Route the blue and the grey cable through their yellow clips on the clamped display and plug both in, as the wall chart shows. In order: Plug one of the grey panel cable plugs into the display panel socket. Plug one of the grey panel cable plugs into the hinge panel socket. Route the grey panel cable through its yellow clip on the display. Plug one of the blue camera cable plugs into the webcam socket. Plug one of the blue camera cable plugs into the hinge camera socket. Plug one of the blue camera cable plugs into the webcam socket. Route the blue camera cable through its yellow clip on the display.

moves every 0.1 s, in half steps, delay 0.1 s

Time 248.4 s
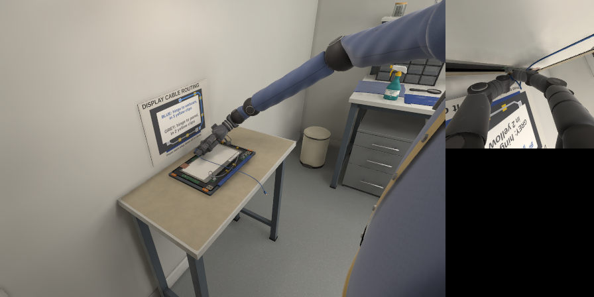C532 R466655491423548458528466410036t500481680i515495667m485584679e608545469

hold
hold
hold
R501500496
hold
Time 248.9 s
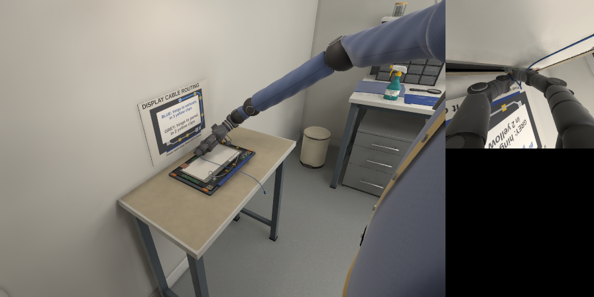C532 R466655491423548458528466410036t500481680i515495667m485584679e609545469

hold
hold
hold
R501500498
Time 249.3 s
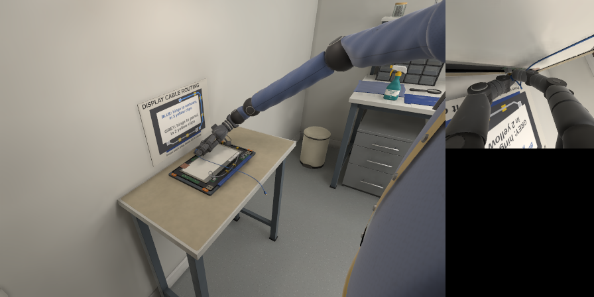C532 R466655491423548458528466410036t500481680i515495667m485584679e608545469

R503500499
R503498499
R504498501
hold
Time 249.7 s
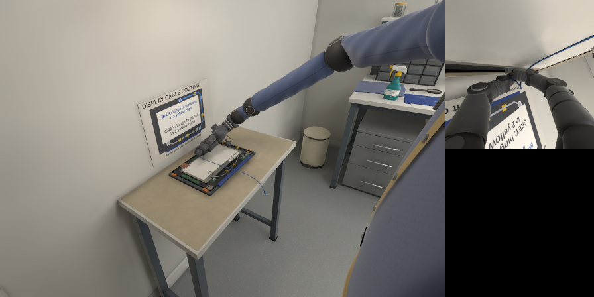C532 R466655491423548458528466410036t500481680i515495667m485584679e608545469

hold
R504498500
hold
hold
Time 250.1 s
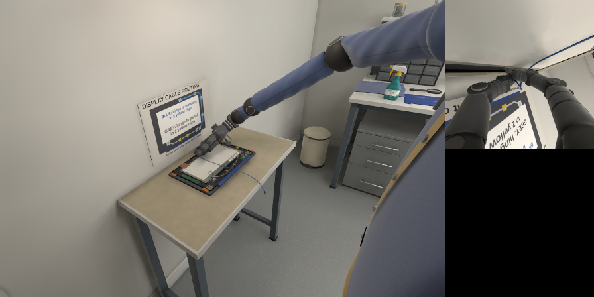C532 R466655492423548458528466410036t500481680i515495667m485584679e608545469

hold
R504498501
hold
R505500504
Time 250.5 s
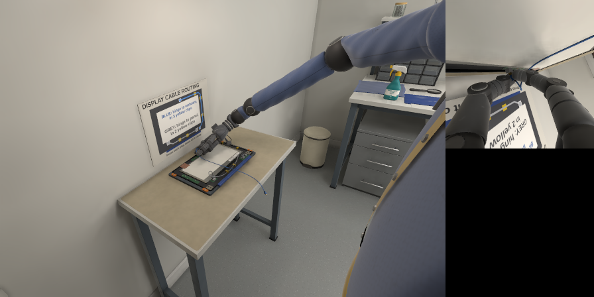C532 R467655492423548458528466410036t500481680i515495667m485584679e609545469

hold
hold
R506498502
hold
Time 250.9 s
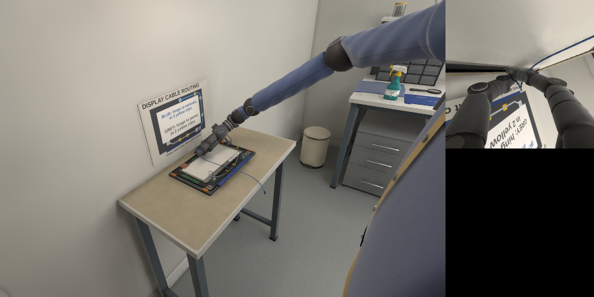C532 R467655492423548457528465410036t500481680i515495667m485584679e608545469

hold
R504500501
hold
hold
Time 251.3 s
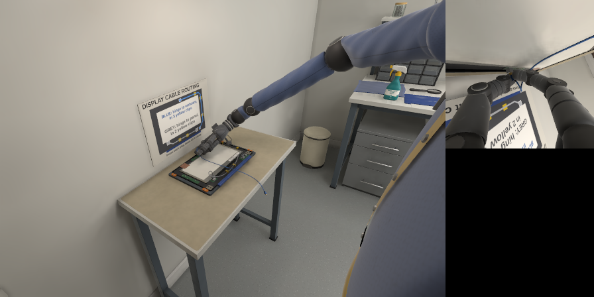C532 R467655492423548457528465410036t500481680i515495667m485584679e609545469

R503498503498500495500
R502498505494500489500
R502498505492502486500t500497500i500501500
R500498504491502486500t500495500
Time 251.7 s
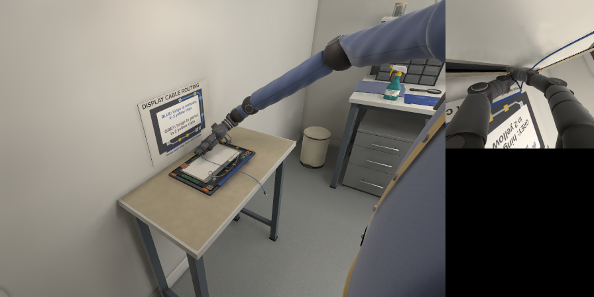C532 R467655493425550456527462412036t500481680i515496667m485584679e607544469

R500498504491500486500t500494499
R499496502491500486500i500499498
R497496501492500486500t500499499
R497496501492500486500t500502500i500499499
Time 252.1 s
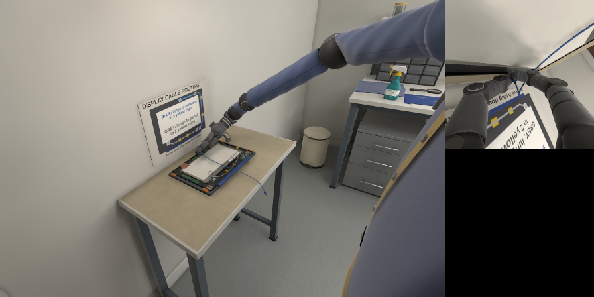C532 R467655494430553453522453414042t500476679i515496667m485584679e603543470

Rt500505502i500500501
Rt500506503i500500502
Rt500507502i500499502
Rt500507501i500497501
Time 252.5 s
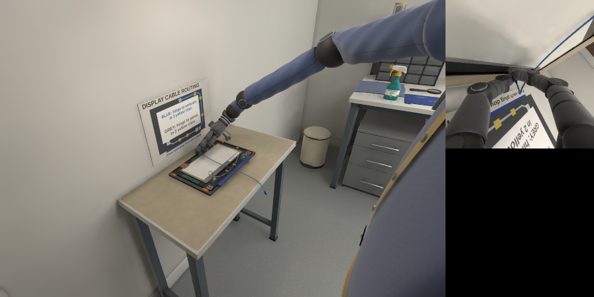C532 R467655494432555451520450416039t500480682i515498669m485584679e599541469

Rt500505499i500495499
Rt500503496i500494496
Rt500495496i500493493
Rt500490497
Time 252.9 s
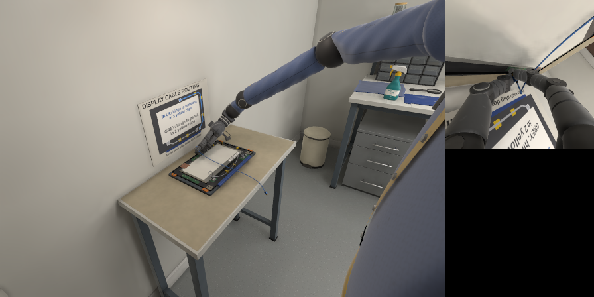C532 R466655494432555451520450416038t500480680i515496668m485584679e599541469

Rt500492496i500495494
Rt500496497i500498496
Rt500501500i500502500
Rt500506504i500506505
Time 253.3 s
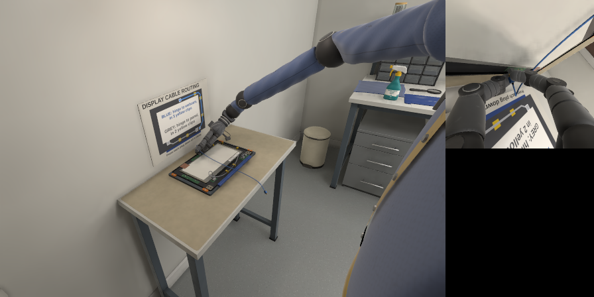C532 R466655494433555451520450416042t500474676i515492662m485584679e599541469

Rt500506504i500508508
Ri500507507
Ri500506506
Ri500501502
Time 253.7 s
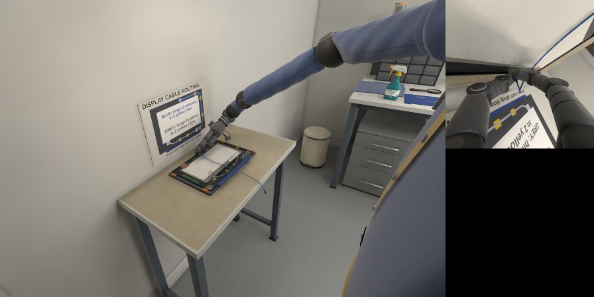C532 R467655494432555451520450416041t500479680i515501671m485584679e599541469

Ri500497498
Ri500495496
Ri500495496
Ri500494495
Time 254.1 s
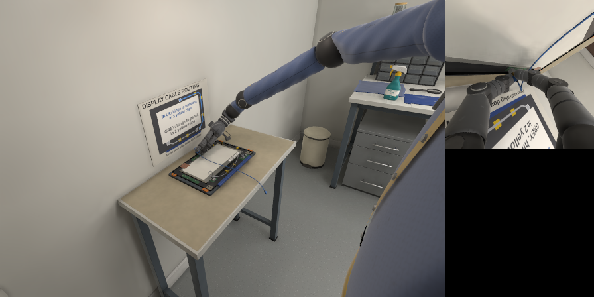C532 R467655494432555451520450416040t500479681i515499669m485584679e599541469

Ri500493494
Ri500492493
Ri500493494
Ri500495497
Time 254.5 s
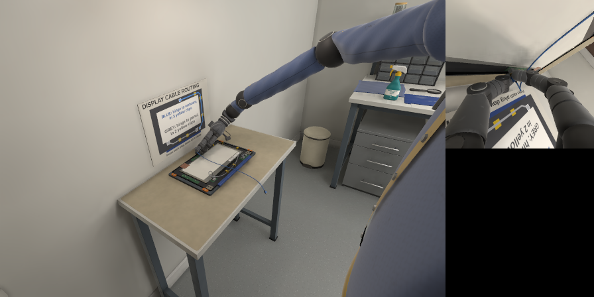C532 R467655494432555451520450416038t500479681i515494664m485584679e599541469

Ri500498500
Ri500501503
R500492496i500503505
R500486496i500504506
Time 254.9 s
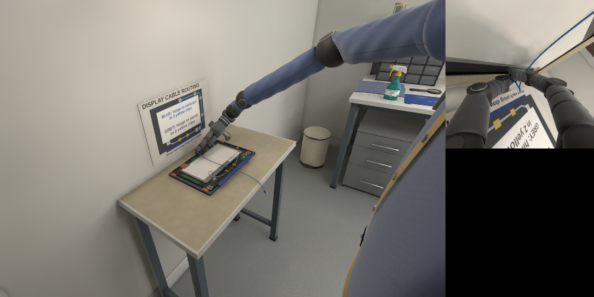C532 R467655494432555451520450416038t500479681i515494665m485584679e599541469

R500478494i500505505
R505472491
R510470491i500501498
R513472490i500498496
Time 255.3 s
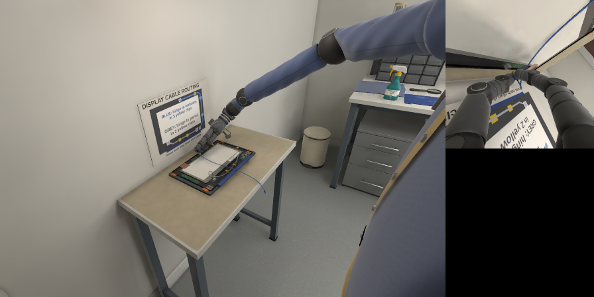C532 R468651493432555451520450416040t500479681i515500671m485584679e603538471

R509478493i500497495
R505484493i500495494
Ri500494494
hold
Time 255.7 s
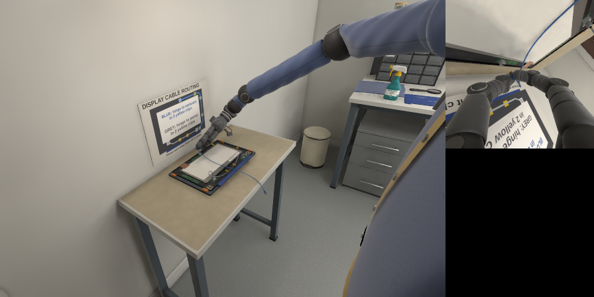C532 R469648492432555451520450416039t500479681i515497666m485584679e605536471

hold
hold
Ri500501505
Ri500500504
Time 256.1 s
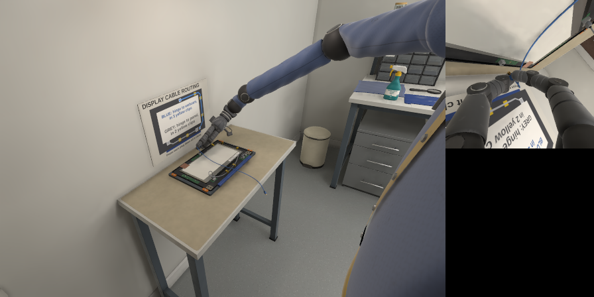C532 R469648492433555451520450416038t500479681i515495664m485584679e605536471

Ri500499504
Ri500500504
Ri500500502
Ri500501500
